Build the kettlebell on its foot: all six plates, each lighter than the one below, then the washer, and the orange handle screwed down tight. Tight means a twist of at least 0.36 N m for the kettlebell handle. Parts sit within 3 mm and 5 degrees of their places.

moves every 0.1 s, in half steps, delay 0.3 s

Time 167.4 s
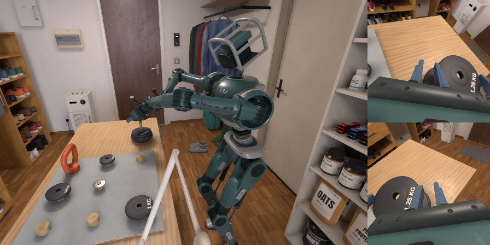C524 R436619545431562538544494590026e488565595 L417617509429562534542498591026e501561434

R487564484 L525568546e495546515
R487558484 L523562547
R487544484 L523548547
R486528486 L525532546
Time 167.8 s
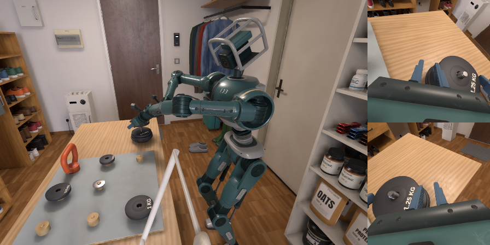C524 R436631544431562537543495590027e486571593 L418629508429562534542498591026e500570435

R486508486 L525510546
R488498486
L523498547
hold
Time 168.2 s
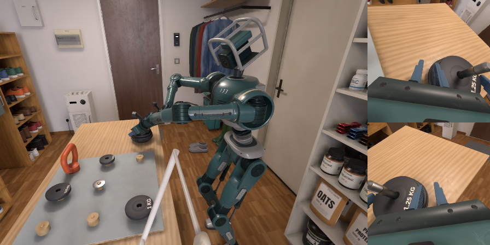C524 R436641544430562537543495590027e485574592 L418639508429561534542498591026e500576436

R488496487 L522498545
R496496500 L515498533
R503496512 L510498520
R508496525 L505496507
R516492528 L503490492
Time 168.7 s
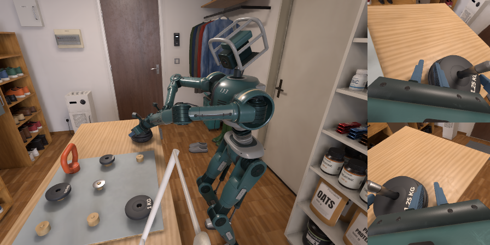C524 R436641544430561536542496591028e486575593 L418639508429561536543497590027e500576435

R526472511e511496517 L518470480504502499500e503470464
R529450493500498500500 L531452464502498499540
R520440490500494500500e511468511 L530448436501494497540
R502440499500490500500e518466519 L523454413499490498540
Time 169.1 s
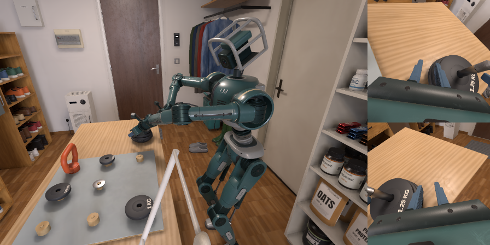C524 R438639549429561534542498591030e489574597 L418638508432561540547494588030e500576433

R488444507501486502500e527470530 L517460396499486498540
R480446510499484503500 L512464390499482498540
R477446512499484503500 L509464387497482499540e535468426
R476446510498486501500 L510466386497482499540e541462430
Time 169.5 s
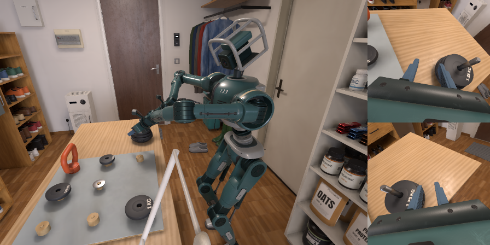C524 R441626548426561529536498593030e493568602 L424627491429561535540494591058e504565415

R476446510500484500500 L510466386497482499534e543464435
R478446511501484502500 L510470386497482499500e546470438
R480444510499484503500 L513472387497482499500e549476439
R484444509499484503500 L519476385499482498500e554480440
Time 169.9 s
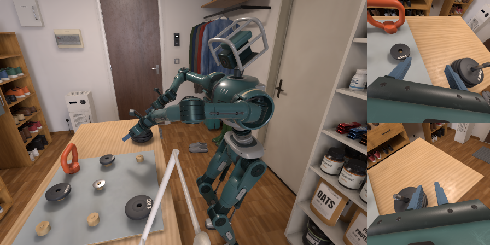C524 R436616549423561522526499596030e499565607 L426620470426562526529495595089e510560403

R490442506499484503500 L527486384499482498500e556486441
R497442503501484502500 L534498385497482499500e559498442
R506440500501482502500 L541508391497480499500e563504442
R514442497498482501500 L546516395497480499500e563512447
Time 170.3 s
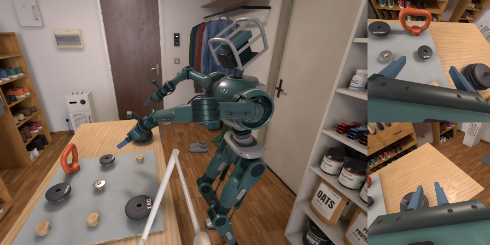C524 R433603552420559511513499599030e507563614 L430615443424563515515495599110e523554387

R519444494498484501500 L555528400497482499500e567520447
R523444493499484503500 L559538405497482499500e568538449
R529446491501484502500 L562544408497482497500e571548452
R531446492501484502500 L563542410497482499500e577544456
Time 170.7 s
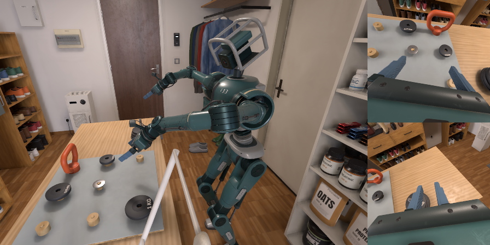C524 R434592551419559502502500600030e512563617 L437617423423563504503497600110e533555378

R531446492500484500500 L564542412499482498500e577544465
R531448492498484501500 L565544409499482498500e581542470
R530446490498486501500 L565546409497482499500
R530448490499486503500 L563542415497484499500
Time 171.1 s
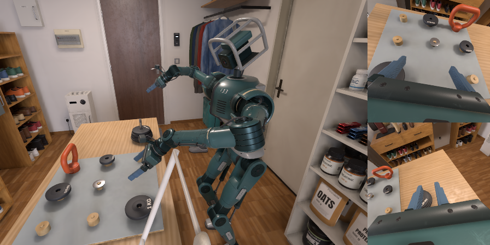C524 R440581550419558493491499600030e517563620 L450625404423564494491498600110e548564368

R525456492501486502500 L553536427497486499500
R517468495500490500500 L541526445499490498500
R509482496 L521516472500494500500
R504494499500498500500 L507506491
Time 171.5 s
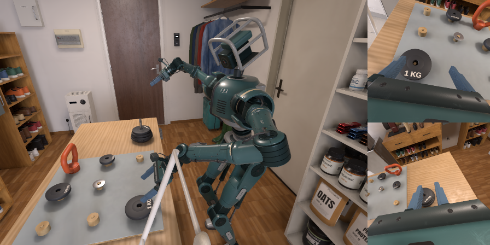C524 R447569547420557483479500598030e521563621 L464635384425564483477500597110e568572362

R500500500
hold
hold
hold
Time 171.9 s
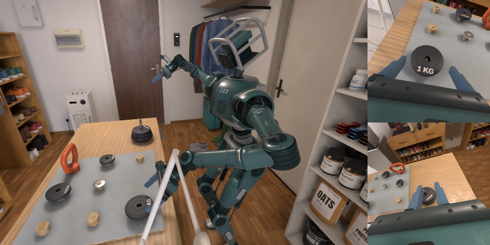C524 R449567547420557481476500597030e521563622 L467637381426564481475500597110e571573362

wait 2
L495522498
L490544496499502498500
L484550493499504498500
L480538493
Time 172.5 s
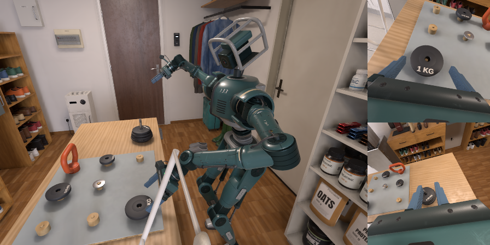C524 R449567547420557481477500597030e522563622 L467637381426564481475500597110e571573362

L475520491
L468508491
L467500492
L472500494
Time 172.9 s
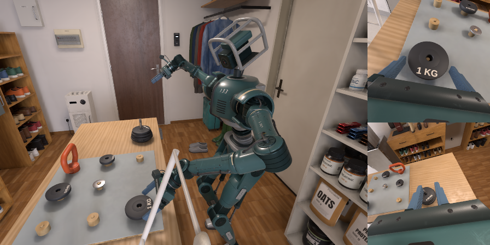C524 R448567547420557481477500597030e522563622 L463646379426565482477500597110e566576362

L483498496
hold
hold
L500500500500500500482
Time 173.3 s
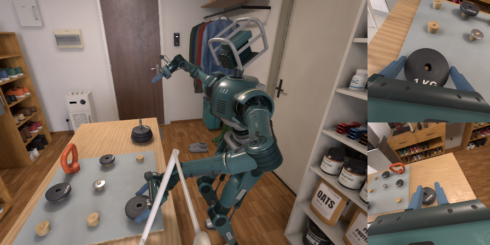C524 R448567547420557481477500597030e522563622 L457647378426565482476500597110e560576364

hold
hold
hold
hold
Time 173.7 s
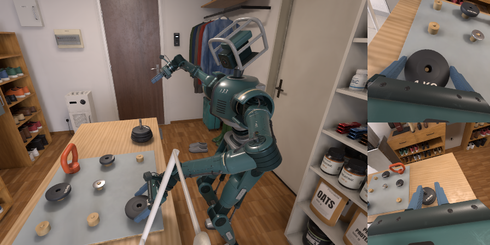C524 R449567547420557481477500597030e522563622 L457647377426565482476500597106e560576364

hold
L501480502
L498462505500502500500
L489448522499506503500
L483448543499510503500
R501500502 L473456573501516502500
Re499500498 L464460592501520502500e453482512
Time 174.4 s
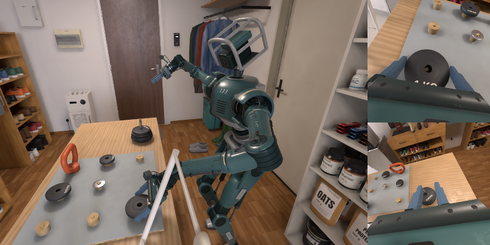C524 R448567547420557481477500597030e521563622 L456643378426565483477500597106e561574363

L461464606501524502500e441480519
L461464608499524503500e442482521
L461464608499524503500e441482524
L462466605501524502500e440482528
